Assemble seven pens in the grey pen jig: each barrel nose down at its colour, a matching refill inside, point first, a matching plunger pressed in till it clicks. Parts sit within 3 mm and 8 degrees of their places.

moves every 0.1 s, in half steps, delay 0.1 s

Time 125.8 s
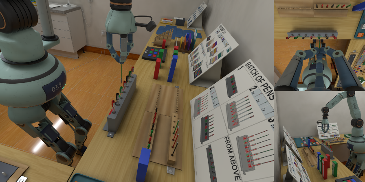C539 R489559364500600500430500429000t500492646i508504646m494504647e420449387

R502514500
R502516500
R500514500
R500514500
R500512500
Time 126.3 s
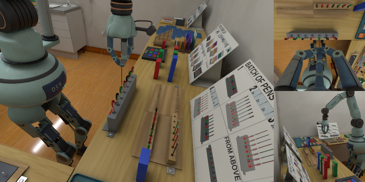C539 R490563364500600500430500429000t500492646i508504646m494504647e422449386

hold
R500502500
hold
hold
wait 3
R500520500
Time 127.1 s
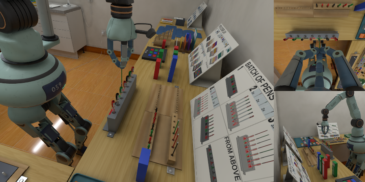C539 R490564364500600500430500429000t500492646i508504646m494504647e423450386

R500542500
R500558500
R502560500
R500560502
R500556502
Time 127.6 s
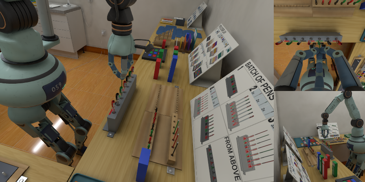C539 R490577364499600500430500429000t500492646i508504646m494504647e430453384

R500544500
R500532500i498499499m502499499
R500516500t500501500i499500500m501500500
Rt500499500i501501500m499501500
Rt500496500i503502500m497502500
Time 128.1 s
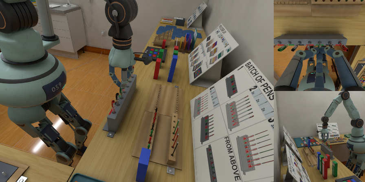C539 R490586364499600500430500429001t500492647i508505647m493504647e436457382

Rt500494500i505502500m495502500
Ri505502500m494503500
Ri503501500m496502500
hold
hold
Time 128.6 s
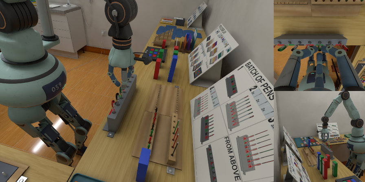C539 R490586364500600500430500429013t500486647i513507647m488507647e436457382

hold
R507480494
R519464483500498498500
R541472466500500500500
R565490446501502504500
R578498437
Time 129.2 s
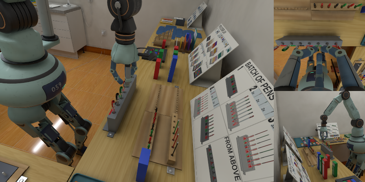C539 R495581360500600500430500429013t500486647i513507647m487507647e436457381

R578498437500502502500
R576494437500502502500
R574492440
R576490437
R576490437499498496500
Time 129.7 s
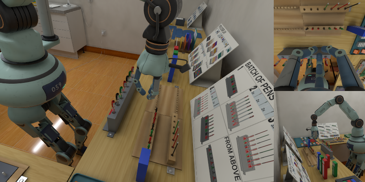C539 R515580343497600501429499430013t500486647i513507647m487507647e450470372

R574488440
R572490440497498495500
R562512451
R549536462
R528548477
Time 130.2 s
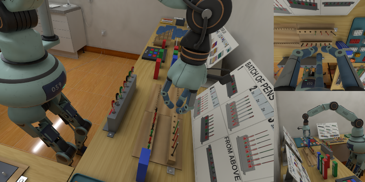C539 R535578327499600500430500429013t500486647i513507647m487507647e461487363

R510546491
R501530498
hold
hold
hold
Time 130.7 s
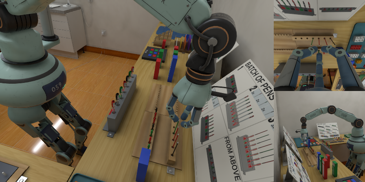C539 R538587324500600500430500429013t500486647i513507647m487507647e465495361

hold
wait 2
R502516501
R504530501
R504534501
R502530500
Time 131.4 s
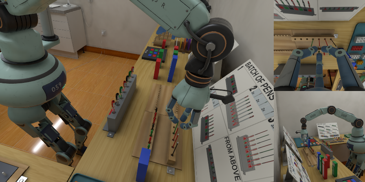C539 R539591324500600500430500429013t500486647i513507647m487507647e466497361

R500528500
R500524500
R500514500
hold
hold
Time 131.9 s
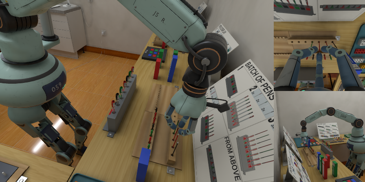C539 R539597324500600500430500429013t500486647i513507647m487507647e467500360

Rt500505500i496498500m505497500
hold
Rt500505500i495498500m505497500
Rt500506500i495497500m505497500
Rt500505500i495497500m505497500
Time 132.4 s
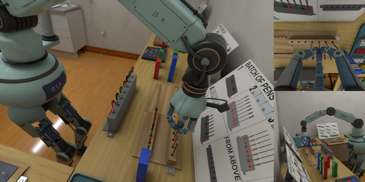C539 R539597324500600500430500429003t500491647i509505647m492505647e467500360

Ri495497500
Rt500502498i496498497m504498497
hold
R500502500
hold
hold
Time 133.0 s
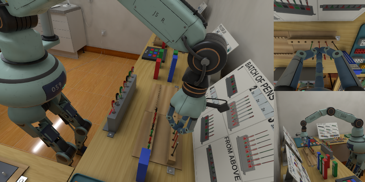C539 R539597324500600500430500429000t500493647i508504647m493504647e467500360

R500476500
R499452502
R488438511
R477436524
R462434542
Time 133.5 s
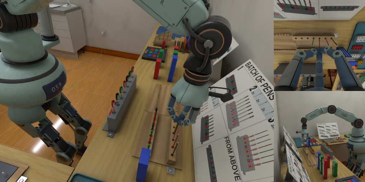C539 R537587326500600500430500429000t500493647i508504647m493504647e465494361

R449436555
R442434561
R439436564
R437440566
R437448566
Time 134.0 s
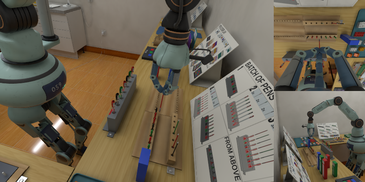C539 R523569341501600499430500429000t500493647i508504647m493504647e452472371

R437458566
R438466568
R439476565
R441484563502500501500
R439492564
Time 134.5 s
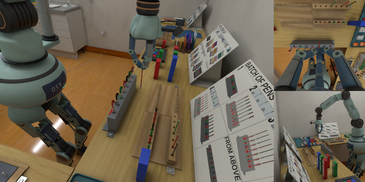C539 R506560359500600499430500429000t500493647i508504647m493504647e434456382

R441496563
R447500555
R459502544
R477502526
hold
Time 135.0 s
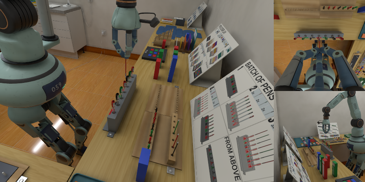C539 R492559374500600500430500429000t500493647i508504647m493504647e421449389

hold
hold
hold
hold
hold
R502508500
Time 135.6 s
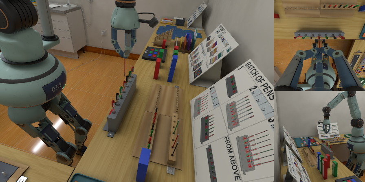C539 R492559374500600500430500429000t500493647i508504647m493504647e421449389

R502514500
R500516500
R500514500
R500514500
R500512500
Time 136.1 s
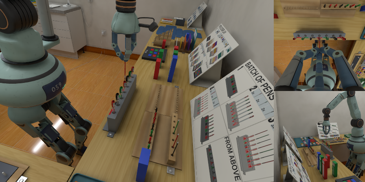C539 R492563374500600500430500429000t500493647i508504647m493504647e422449389

R500508500
R500502500
hold
hold
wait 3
R500522500
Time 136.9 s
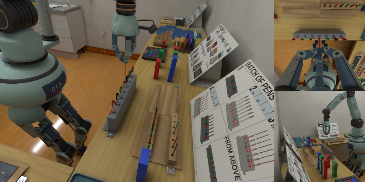C539 R492564374500600500430500429000t500493647i508504647m493504647e423450389

R500544500
R502556500
R502558500
R500562500
R500558500
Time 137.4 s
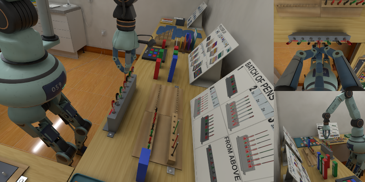C539 R492577374499600500430500429000t500493646i508504647m493504647e430453387

R500544500
R500532500i498498499m503499499
R500518500t500501500i499499500m501500500
Rt500499500i501501500m499501500
Rt500496500i503502500m497501500
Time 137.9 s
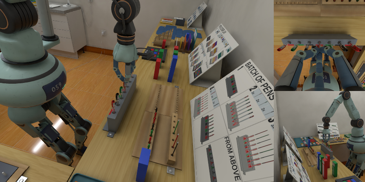C539 R493586374500600500430500429001t500493647i508504647m493504647e437457386

Rt500494500i504503500m495502500
Rt500494500i505503500m495503500
Ri503502500
hold
hold
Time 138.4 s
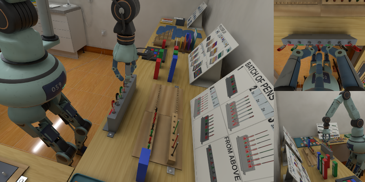C539 R493586374500600500430500429013t500486647i513508647m487507647e437457386

hold
R507482488
R518468473500500498500
R533472449500502500500
R549486427499504504500
R557496417499504506500
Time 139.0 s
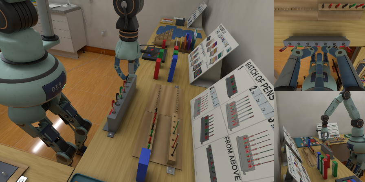C539 R497581368500600500430500429014t500486647i513508647m487507647e437457384

R557498417501504504500
R555496417500502502500
R555494417
R556494415500500500500
R557494417
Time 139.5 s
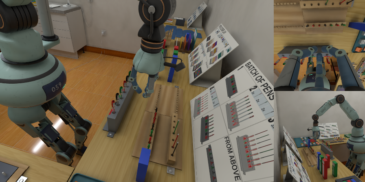C539 R512580345496600501428498431014t500486647i513508647m487507647e448468373

R555492417
R555488417497498497500
R555488419497496495500
R554492422497496495500
R546514432
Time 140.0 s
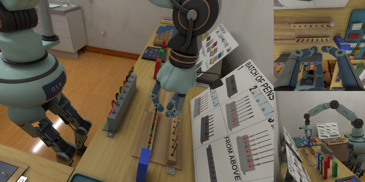C539 R527577322498600501429499430014t500486647i513508647m487507647e457483361

R537538446499498496500
R521550468
R509546488
R503528497
hold
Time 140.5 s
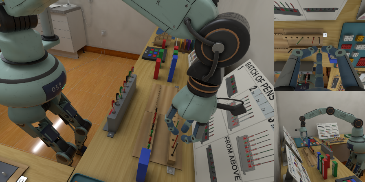C539 R535586310500600501430500429014t500486647i513508647m487507647e463499354

hold
R500500500
hold
hold
hold
R500514500
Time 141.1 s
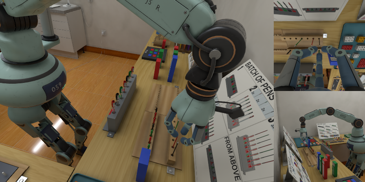C539 R535587310500600500430500429014t500486647i513508647m487507647e464500354

R501530498
R501536498
R500532500
R500526500
R500524500
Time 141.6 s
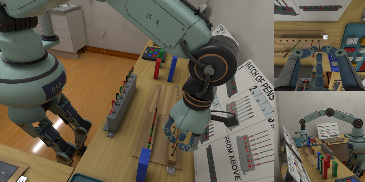C539 R535595310500600500430500429014t500486647i513508647m487507647e465503353

R500516500
hold
hold
Rt500505500i495497500m505497500
hold
Rt500505500m506497500
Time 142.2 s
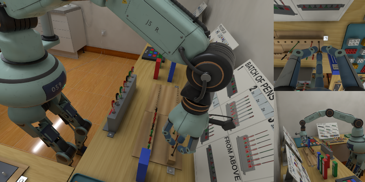C539 R535597310500600500430500429010t500488647i511507647m489506647e465504353

Rt500505500i495497500m506497499
Rt500505500i495497500m505497499
Rt500502500i498499499m502499499
Rt500502498i497498497m504498497
hold
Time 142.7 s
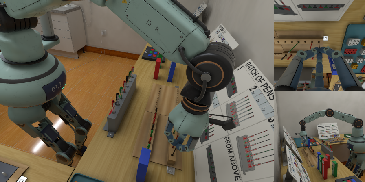C539 R535597310500600500430500429000t500492648i507505648m493504648e465504353

hold
Rm502498499
hold
hold
R500476500
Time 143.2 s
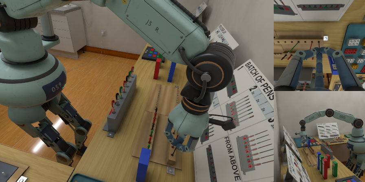C539 R535597310500600500430500429000t500492646i507504646m493504647e465504353

R499450502
R490436519
R480436538
R468438559
R458440575
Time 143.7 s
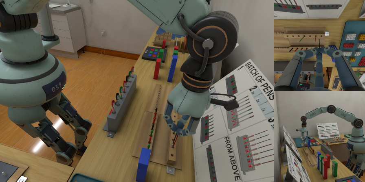C539 R532583315501600500430500429000t500492646i507504646m493503647e462494356

R454440583
R454442583m504499498
R454444583
R452448587
R453454589
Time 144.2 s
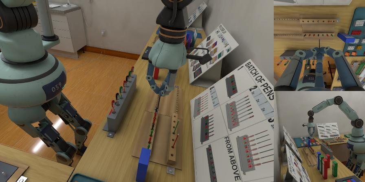C539 R520568338501600500430500429000t500492646i508504646m494504647e449470370

R452462587
R454472585
R455480580
R457488580
R457494580
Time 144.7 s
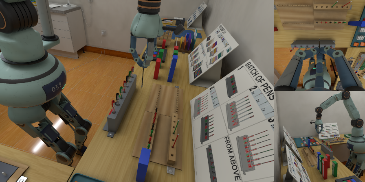C539 R507559361501600499430500429000t500492646i508504646m494504647e434456383

R455498582
R457500580
R464502568
R470502554
R483502531
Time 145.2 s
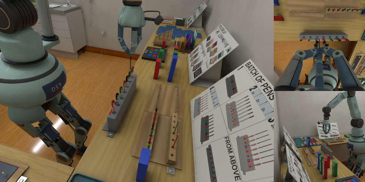C539 R496559381500600499430500429000t500492646i508504646m494504647e423450390

Rm502498499
hold
hold
hold
hold
hold
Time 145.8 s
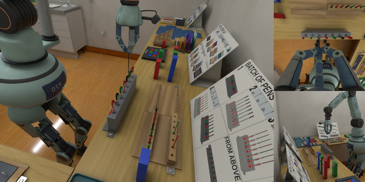C539 R495559384500600500430500429000t500492646i508504646m493504647e422449391

R499508502
R497516503
R497516503
R499514502
R498514500
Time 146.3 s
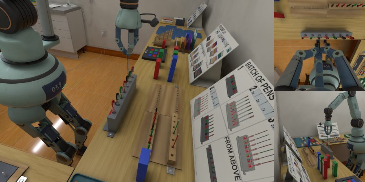C539 R494562384500600500430500429000t500492646i508504646m493504647e423449391

R500514500
R500508500
hold
hold
hold
hold
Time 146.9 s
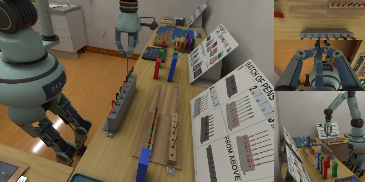C539 R494564384500600500430500429000t500492646i507504646m493504647e424450391

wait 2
R500520500
R502542500
R504558499
R504562499
R502560500
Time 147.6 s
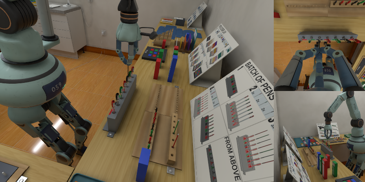C539 R495574384500600500430500429000t500492646i507504646m493504647e429452391

R502556500i498499499m504499498
R502544500
R502530500t500501499m503499498
R500516500t500501500i499500500m500499500
Rt500499500i501500500m498500500
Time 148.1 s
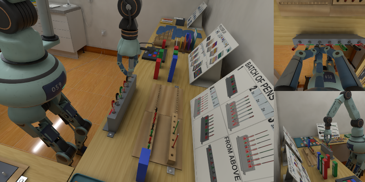C539 R495586384500600500430500429000t500492646i508504646m494504646e438457390

Rt500497500i503502500m497501500
Rt500495500i505503500m495503500
Rt500494500m495503500
Rt500496500
hold
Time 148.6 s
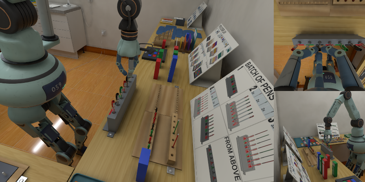C539 R495586384500600500430500429011t500486646i512507647m489506647e438457390

hold
hold
R506480492
R516464482500498498500
R536472459500500500500
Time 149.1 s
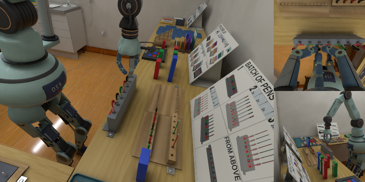C539 R496583383500600500430500429014t500485646i513508647m487507647e437457390

R557490435500504502500
R566498423499504504500
R568500421499502504500
R566500423500502502500
R564498423
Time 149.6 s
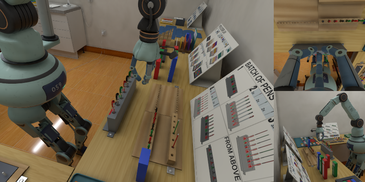C539 R512581365497600500429498430014t500485646i513508647m487507647e445463383

R566498423
R565500425
R564498423
R564498423499498496500
R563506428499496496500
